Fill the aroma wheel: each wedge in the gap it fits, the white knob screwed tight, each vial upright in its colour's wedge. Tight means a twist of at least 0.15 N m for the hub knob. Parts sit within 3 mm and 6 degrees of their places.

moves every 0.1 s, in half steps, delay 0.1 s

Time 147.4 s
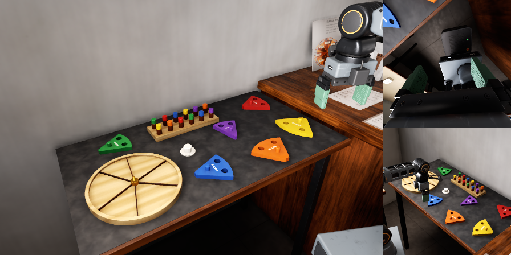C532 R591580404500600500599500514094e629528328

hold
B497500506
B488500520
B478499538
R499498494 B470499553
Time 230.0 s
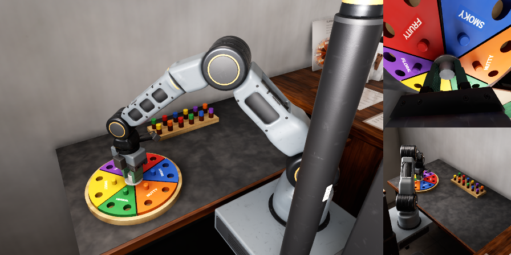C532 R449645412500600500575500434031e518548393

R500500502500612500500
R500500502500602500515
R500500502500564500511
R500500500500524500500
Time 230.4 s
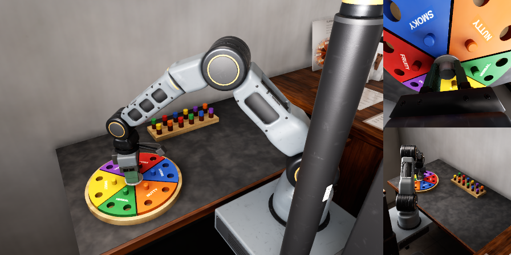C532 R449645412500600500504500400031e517549393

hold
hold
hold
R500500500500492500500
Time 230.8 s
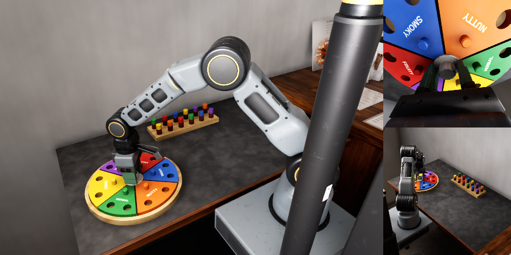C532 R449645412500600500494500400042e517549393

R500500500500450500500
R500500500500406500500
R500500500500386500500
R502500500500382500500
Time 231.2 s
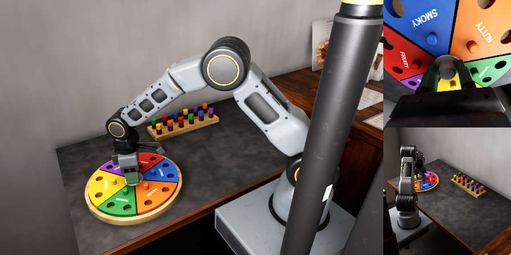C532 R449645412500600500529500404042e517549393

R502500500500382500500
R500500500498382500500
R500500500498382500500
R500500502500382500500
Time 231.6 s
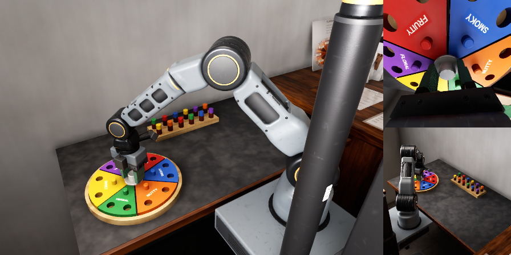C532 R449645412500600500592500462042e517549393

R500500502500380500500
R500500500500380500500
R500500500500382500500
R500498500500382500500
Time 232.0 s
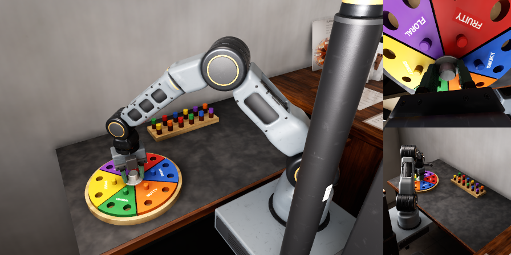C532 R449645412500600500588500548042e517549393

R500500500498382500500
R500500500498382500500
R500500500500382500500
R500500500500382502500
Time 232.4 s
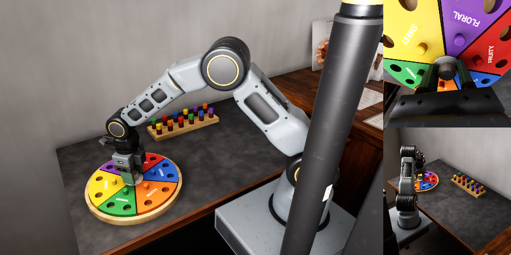C532 R449645412500600500519500598042e517549393

R500500500500382502500
R502500500500382500500
R500500500500382500500
R500500500500382500500
